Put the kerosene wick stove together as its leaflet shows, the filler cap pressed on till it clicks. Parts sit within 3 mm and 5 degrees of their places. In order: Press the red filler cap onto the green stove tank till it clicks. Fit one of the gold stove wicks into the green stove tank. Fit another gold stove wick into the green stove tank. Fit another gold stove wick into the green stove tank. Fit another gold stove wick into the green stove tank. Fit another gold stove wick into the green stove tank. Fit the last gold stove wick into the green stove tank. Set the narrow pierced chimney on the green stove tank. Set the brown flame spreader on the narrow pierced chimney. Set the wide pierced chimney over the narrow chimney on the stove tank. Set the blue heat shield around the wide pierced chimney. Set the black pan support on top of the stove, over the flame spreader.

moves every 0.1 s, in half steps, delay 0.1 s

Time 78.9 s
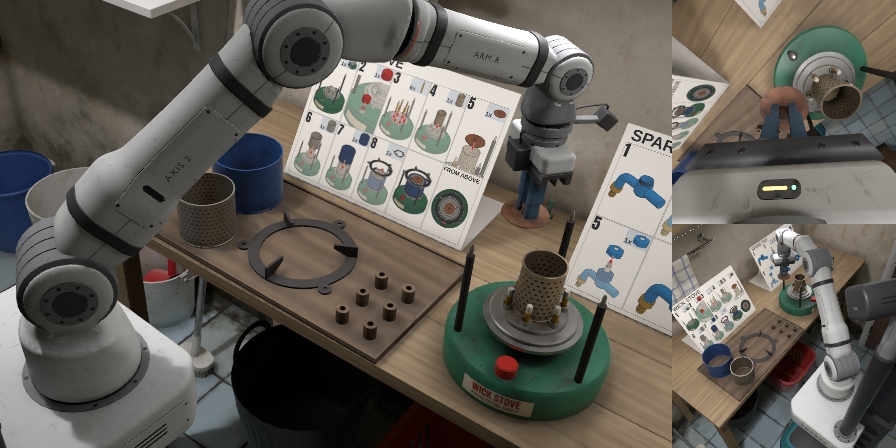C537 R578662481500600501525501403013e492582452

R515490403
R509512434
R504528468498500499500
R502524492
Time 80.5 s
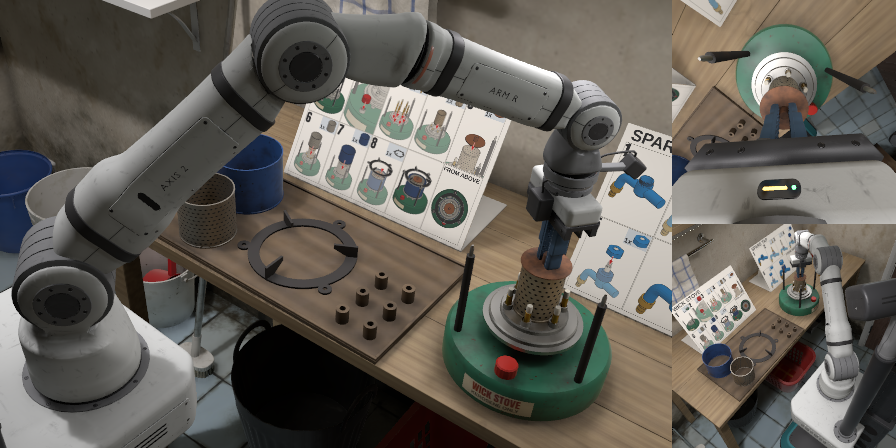C537 R582668460500600500525500403013e494582443

R498500499500500500513
hold
R500498500
hold
hold
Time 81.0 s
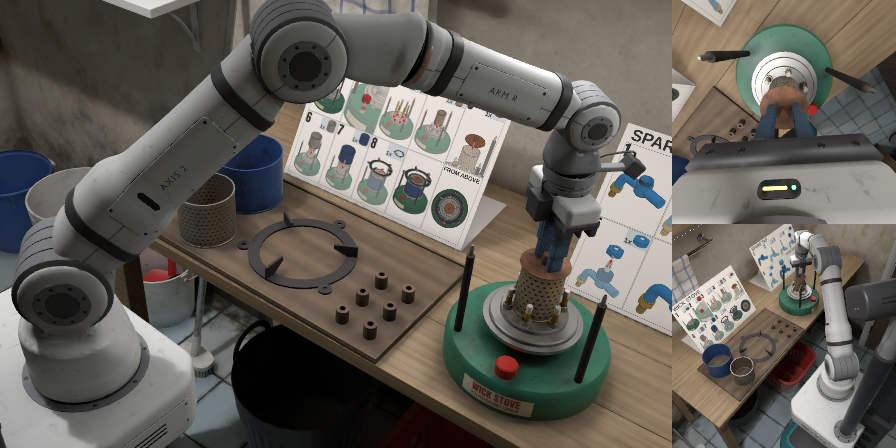C537 R581668460500600500525500403026e494582443

hold
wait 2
R500480500
R495462503
R478452523
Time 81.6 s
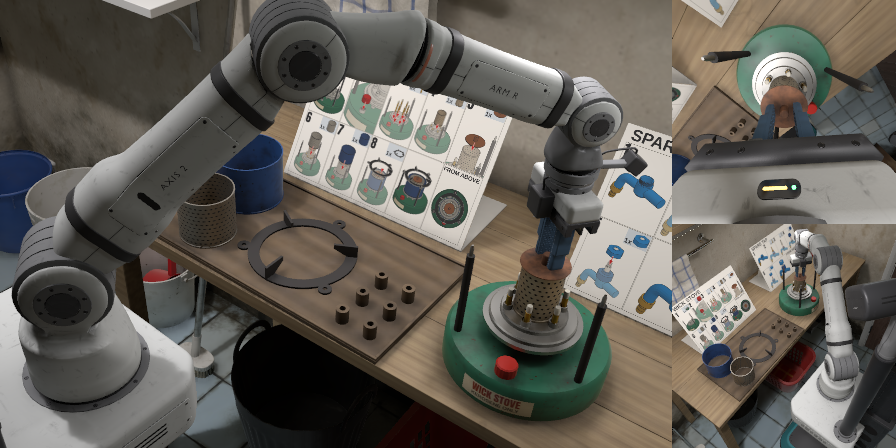C537 R582666461500600500525500403026e494582443

R455458546
R437478568
R426500578
R423512583
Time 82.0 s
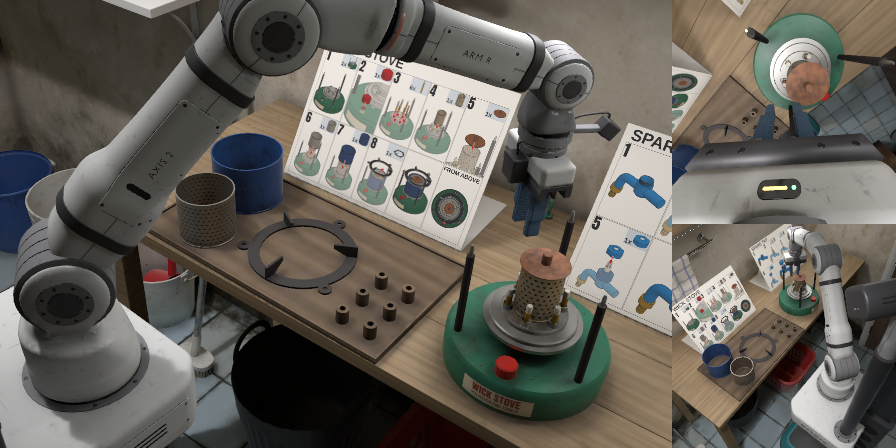C537 R571659471500600500525500403026e486575446

R423514583
R421514583
R421516583
R421516583
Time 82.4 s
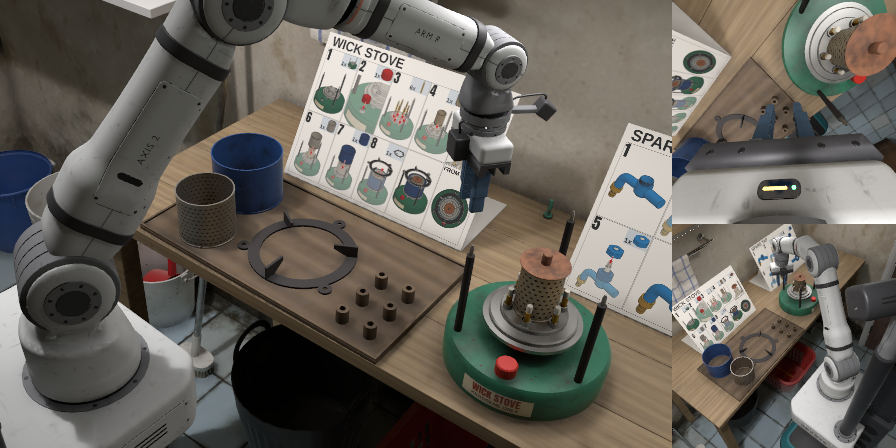C537 R555663488501600500525500403026e476570452

R419514580502500501497
R416516577
R413516574
R409516572
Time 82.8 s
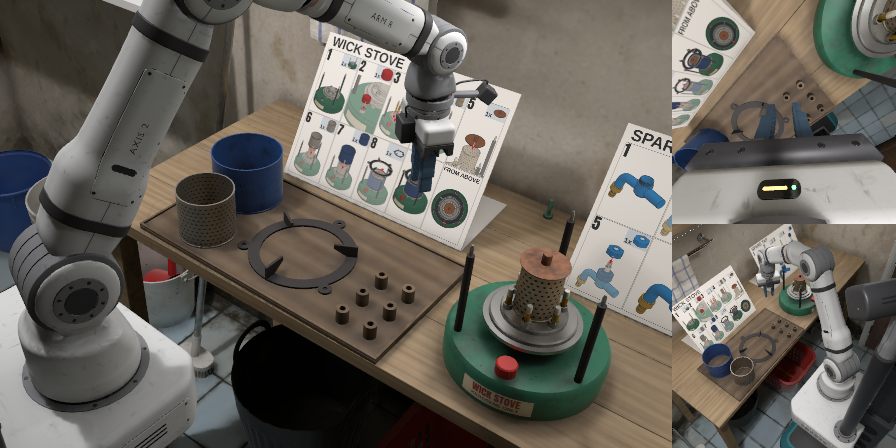C537 R537666505501600500525500403023e468567458

R408514567
R405514562
R402516559
R401516557
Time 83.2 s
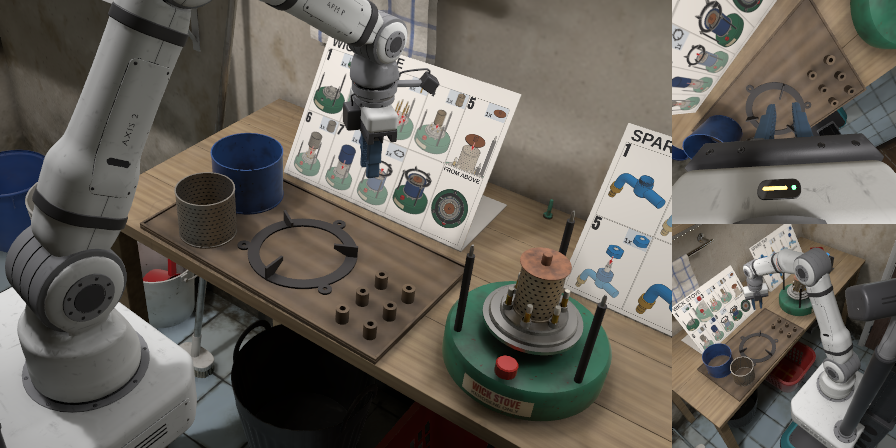C537 R518669519501600500525500403023e460564462

R400516553
R397516548
R395514545
R394514543
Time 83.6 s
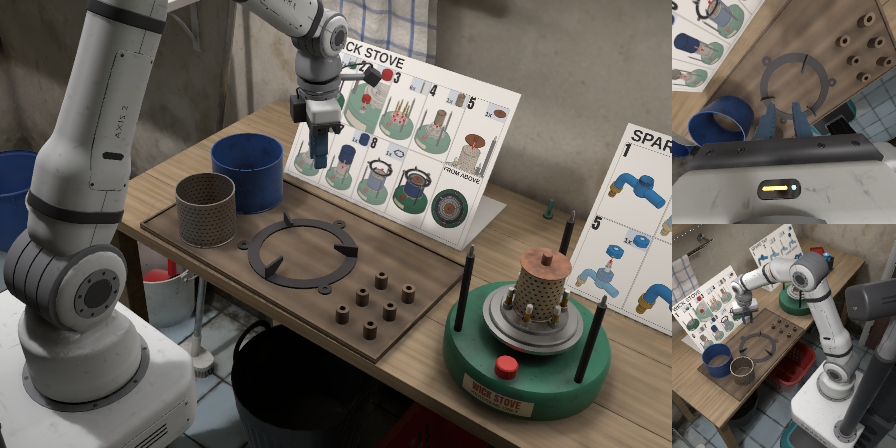C537 R496673530501600500525500403023e451563466

R393516538499500502497
R391516538
R392516536
R392514536
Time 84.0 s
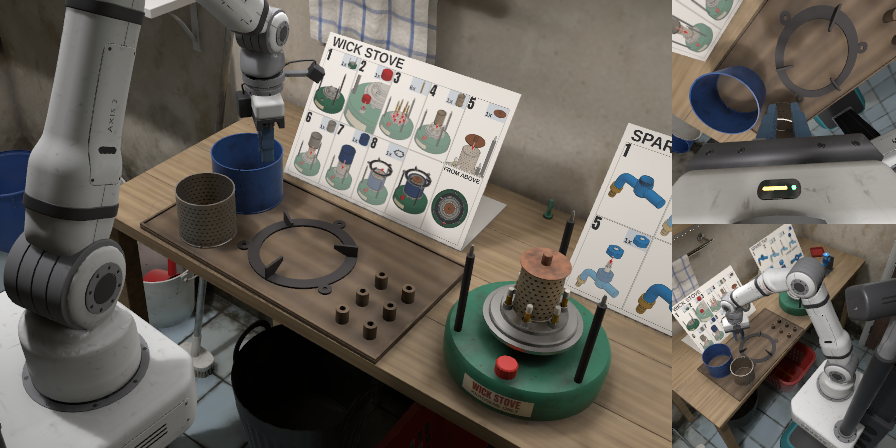C537 R473676538501600500525499403020e443562469

R393516536
R398526536
R409536532
R439542521
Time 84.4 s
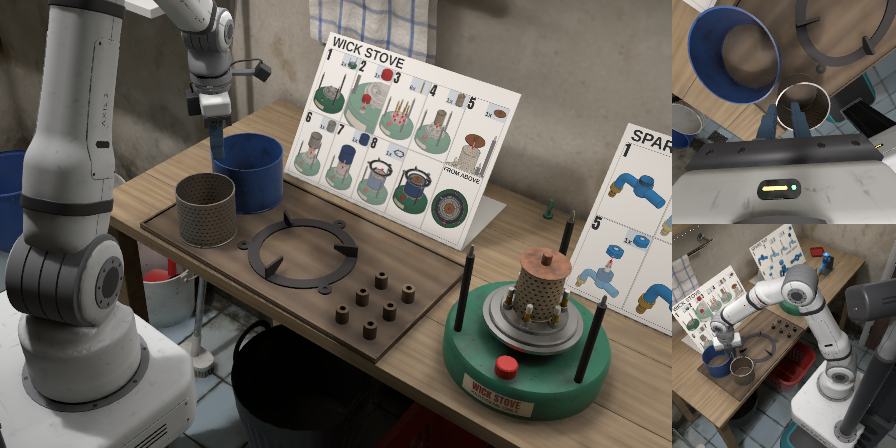C537 R451681545501600499525499403020e435563474

R470540511
R493526504
R500510500
hold
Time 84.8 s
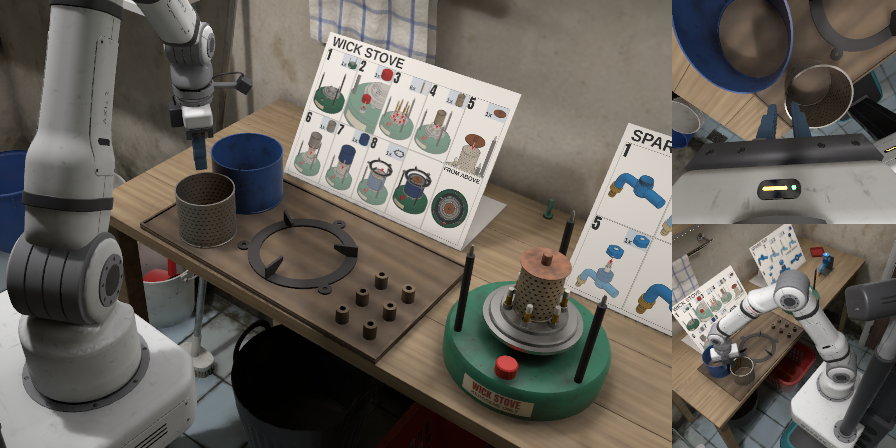C537 R445687547501600500525499403020e433565479

hold
R500500500
hold
R500508500
R502522499501498502500
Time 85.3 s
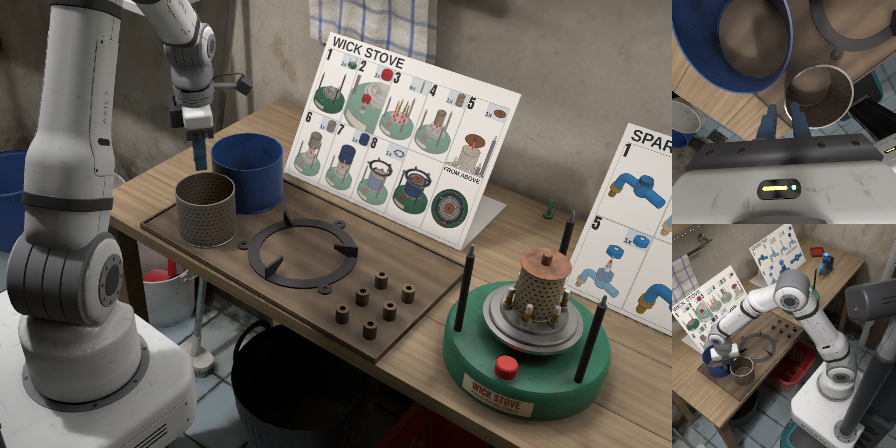C537 R445688547501600500525500403020e433565479

R504534499
R502538499
R500534500
R500524500
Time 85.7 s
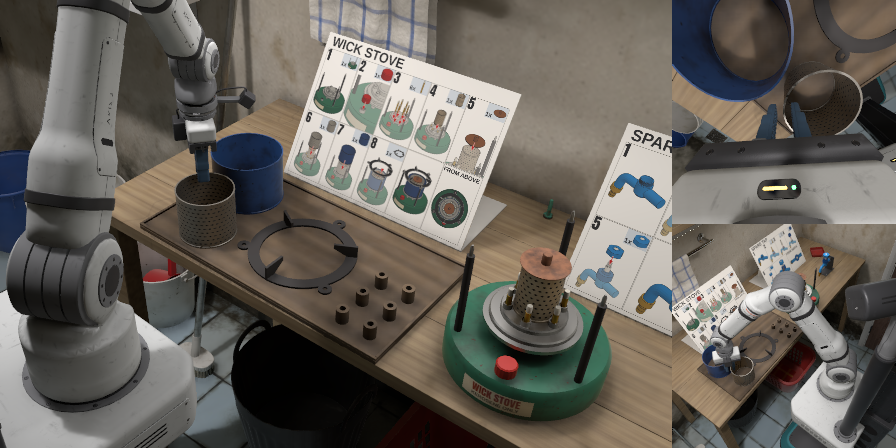C537 R446695547499600500526500403020e434568483

R500512500
R500504500
hold
R500500500500500500480
hold
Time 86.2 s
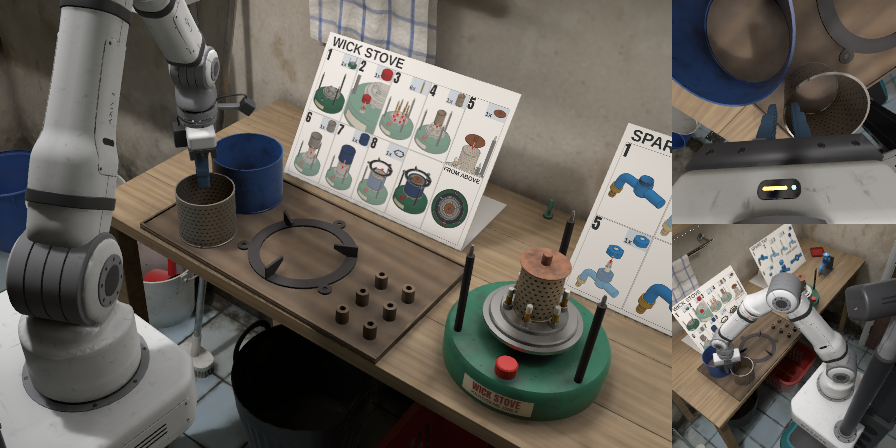C537 R446697547500600500526500403020e434569485

hold
hold
hold
hold
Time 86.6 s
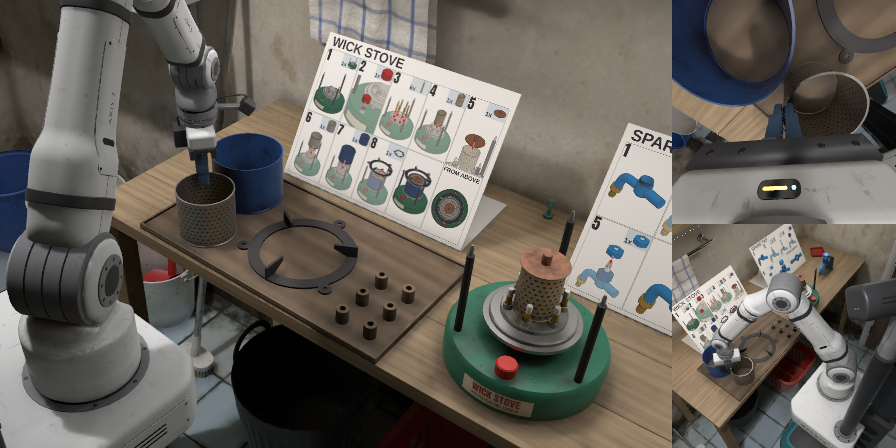C537 R446697547500600500526500403003e434569485

hold
hold
R500486500
R500466500
R505436497
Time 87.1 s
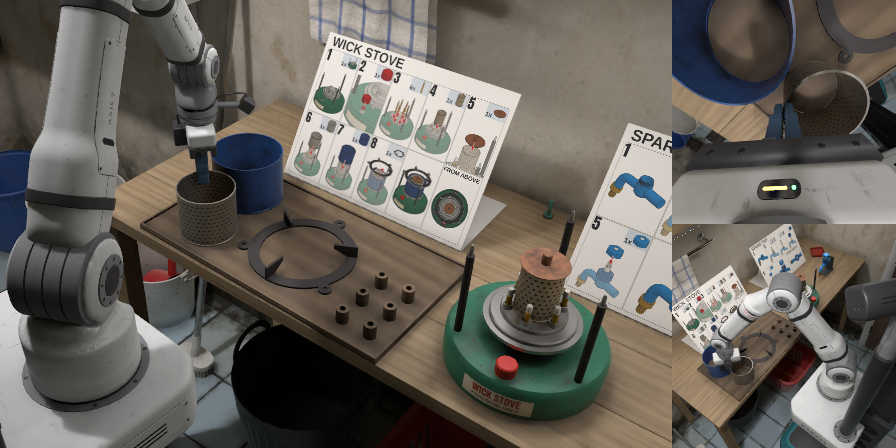C537 R446695547499600500526501403003e434569484

R514414495
R529402491
R547402485
R567412480
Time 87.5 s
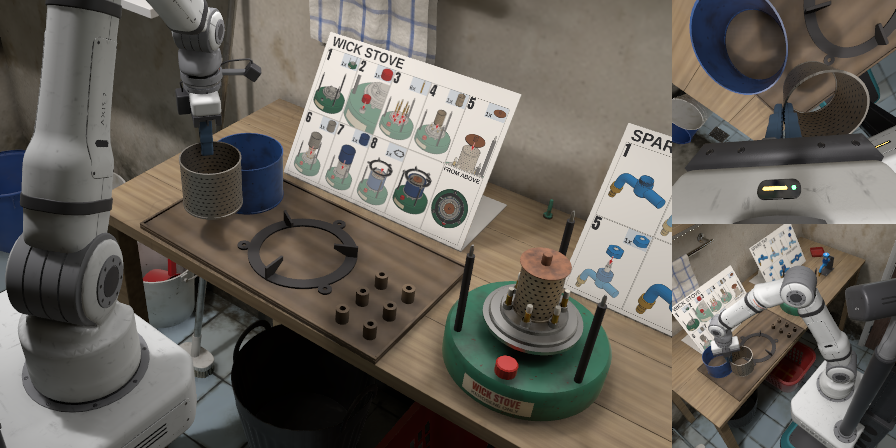C537 R450678546499600501526501403003e434563474

R582428478
R593444475
R600456474
R605466471
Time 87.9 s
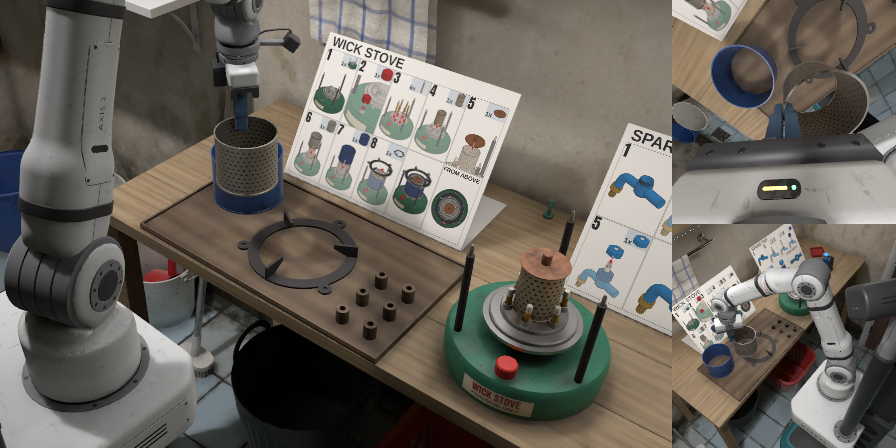C537 R468663541499600501526501403003e437559465

R606472472
R607476470
R607476468
R607476464
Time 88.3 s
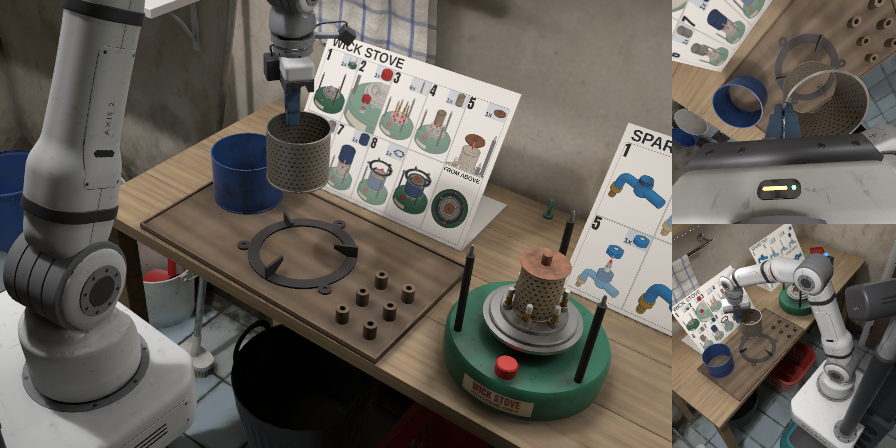C537 R490657535499600501526501403003e444560463

R603476461
R602476456499500498500
R599476453
R598474449
